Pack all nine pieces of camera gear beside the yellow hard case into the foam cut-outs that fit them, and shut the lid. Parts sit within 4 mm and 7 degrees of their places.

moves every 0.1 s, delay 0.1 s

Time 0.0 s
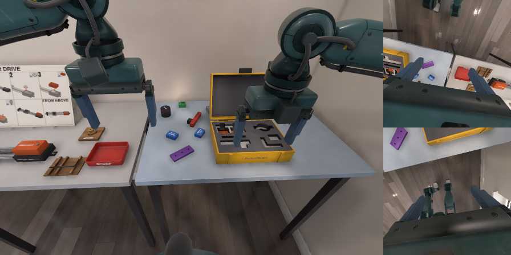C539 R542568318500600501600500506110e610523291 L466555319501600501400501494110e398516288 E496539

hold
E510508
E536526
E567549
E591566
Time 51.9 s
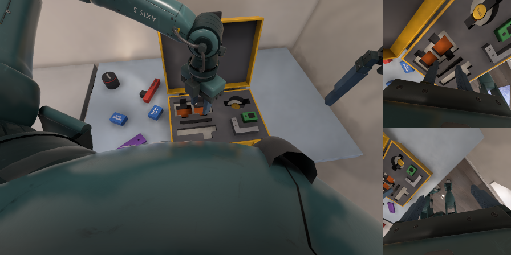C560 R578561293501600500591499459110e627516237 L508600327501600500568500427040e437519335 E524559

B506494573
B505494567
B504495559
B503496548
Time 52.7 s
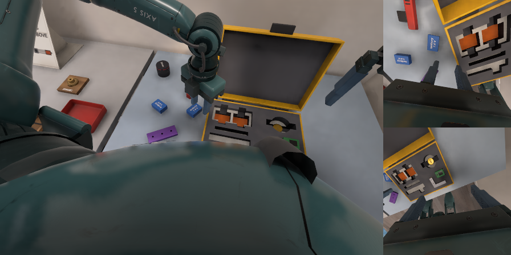C560 R578561293501600500591499459110e627516237 L508600327501600500568500427040e437519335 E524559

hold
hold
hold
E498499
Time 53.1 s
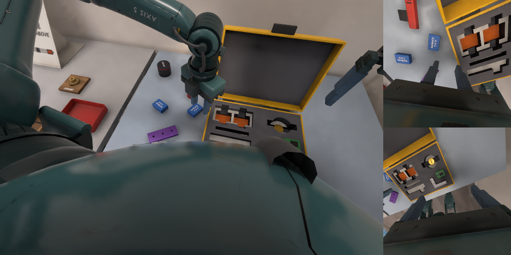C560 R578561293501600500591500459110e627516237 L508600327501600500568500427040e437519335 E524559

E481494
E452486
E421477
E403472
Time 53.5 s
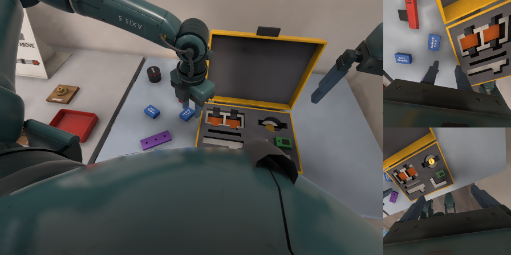C558 R571561300501600500595500469110e625516250 L497600327500600500576500435040e427520327 E518557

E407473
E433480
hold
hold
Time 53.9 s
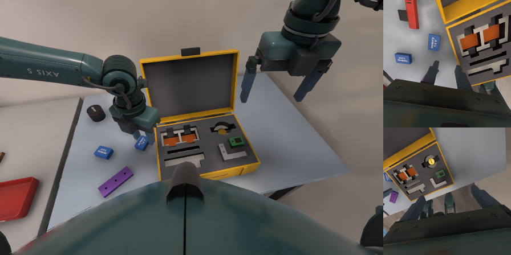C552 R543563319500600501600500505110e611518291 L464602318500600501594500466040e398522294 E497551

hold
hold
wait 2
L496502503501500500518
L491504506502499499500
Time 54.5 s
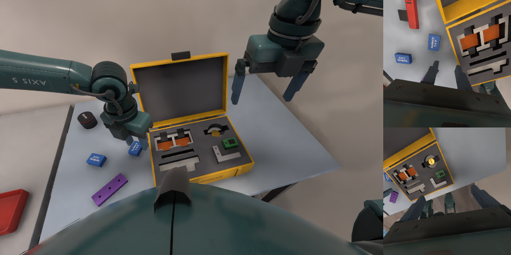C551 R540564321500600501600500508110e609518295 L462603317500600501595500468040e396522290 E495550

L486508511503498499500
L483512515505498499500
L482517521506498498500
L483521523507497497500
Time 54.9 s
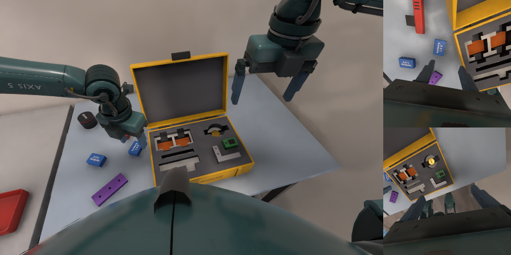C551 R540564321500600501600500508110e609518295 L456606321501600505596500470058e392524288 E495550

L489524517
L497523509502499499500
L501518503
L501512500501500500500
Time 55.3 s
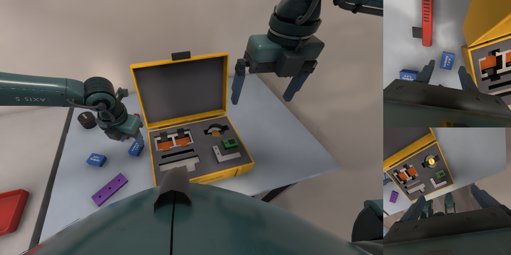C551 R540564321500600501600500508110e609518295 L452615328504599512596499473058e390530287 E495550

L500507500
L500504500
hold
hold
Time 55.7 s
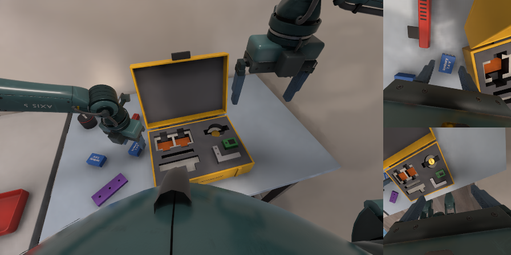C551 R540564321500600501600500508110e609518295 L452619329504599512596499473058e391532288 E495550

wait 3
L500505500
L500509500500501500500
L500512500e503502503
L500511500
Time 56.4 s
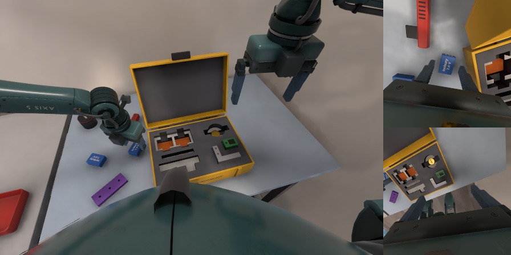C551 R540564321500600501600500508110e609518295 L452621329504599512596499473058e391533288 E495550

L500508500
L500505499
L500503500
hold
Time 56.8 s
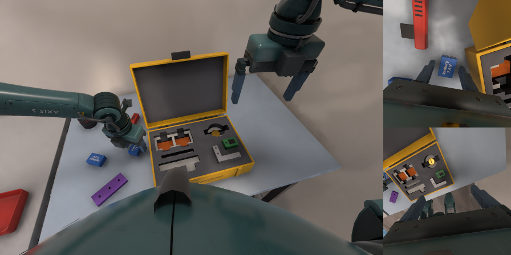C551 R540563321500600501600500508110e609518295 L452624329504599512596499472058e392534289 E495550

hold
L500499500500500500466
hold
hold
